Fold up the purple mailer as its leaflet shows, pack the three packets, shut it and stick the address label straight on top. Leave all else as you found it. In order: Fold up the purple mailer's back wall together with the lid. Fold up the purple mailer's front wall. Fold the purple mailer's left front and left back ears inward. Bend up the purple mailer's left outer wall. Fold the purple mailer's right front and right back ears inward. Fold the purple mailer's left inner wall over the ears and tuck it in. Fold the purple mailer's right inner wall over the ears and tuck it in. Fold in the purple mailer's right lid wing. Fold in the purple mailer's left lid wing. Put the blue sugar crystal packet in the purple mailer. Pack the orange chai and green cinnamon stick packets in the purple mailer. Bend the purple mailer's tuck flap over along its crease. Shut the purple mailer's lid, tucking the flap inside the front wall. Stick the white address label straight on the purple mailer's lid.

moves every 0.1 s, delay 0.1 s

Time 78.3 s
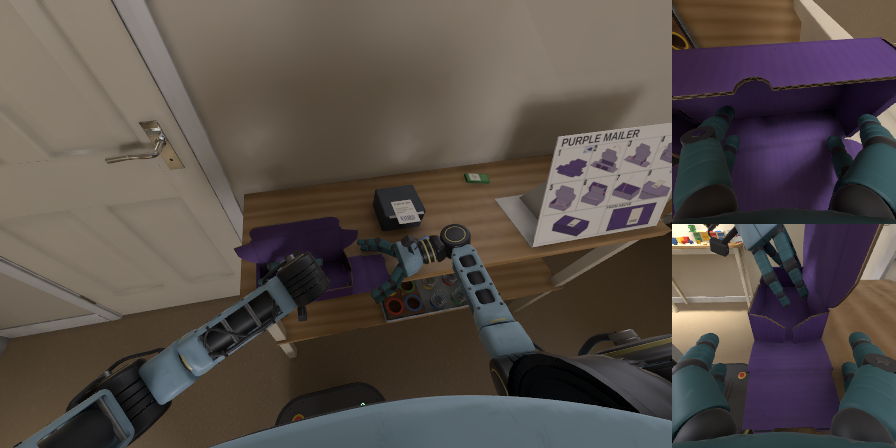C553 R520645326407534485484500599112t519426626i519574626m481574626r481426626e574613260 L474640323479585549403486483112t515581623i519438632m481438632r481562632e423608255 E488553

Lt505459514
Lt506458513
Lt506457512
L501505502502501489500t506457511
L498489500503500486500t500506498
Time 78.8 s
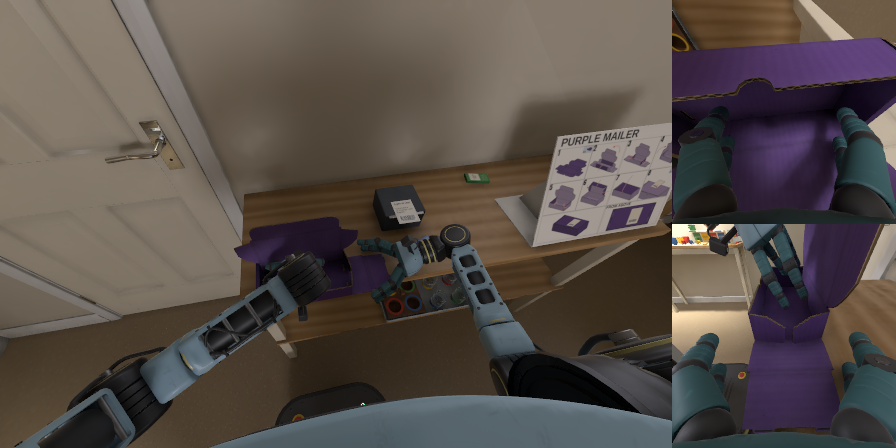C553 R520645326407534485484500599112t519426626i519574626m481574626r481426626e574613260 L475641323480585548402487483100t520551636i519434631m481434631r481566631e423608255 E488553

L498477496504500485500t498524495
L499474495503500488500t497525495
L500479497502500492500t498514496
hold
hold
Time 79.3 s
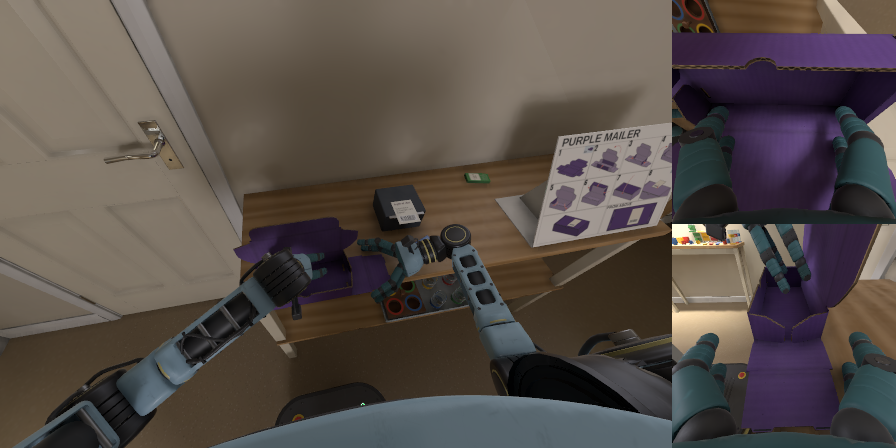C553 R520645326407534485484500599112t519426626i519574626m481574626r481426626e574613259 L475634322494586551402504483112t519564632i519434631m481434631r481566631e418608251 E488553

hold
hold
hold
L500502499
L500513500500500501500
L500525502500500502500
